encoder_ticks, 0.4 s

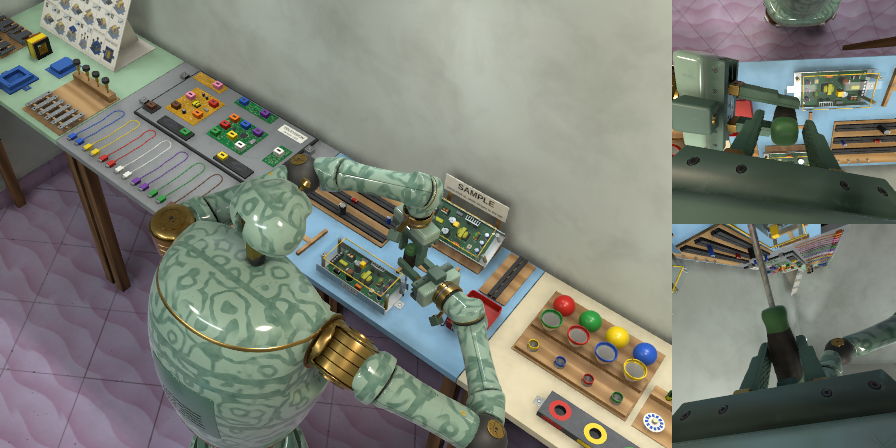R joints 40 66 -43 120 -40 36 -92, 454 -136 227, 26 96 -5, -97 26 -1, 33. L joints 106 -16 -76 63 137 -131 -68, 453 -139 254, 1 1 -100, 26 97 1, 50. Torso joints 278. Base. Camera -539 -695 1602, 52 41 -75, 64 -77 2
2502,2795,1559,3411,1587,2457,1003,33,3258,1867,1179,2764,3610,556,1275,50,278,0,0,2048

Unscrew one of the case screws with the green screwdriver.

2502,2795,1560,3412,1588,2457,1003,23,3222,1873,1172,2784,3568,578,1268,50,278,0,0,2048
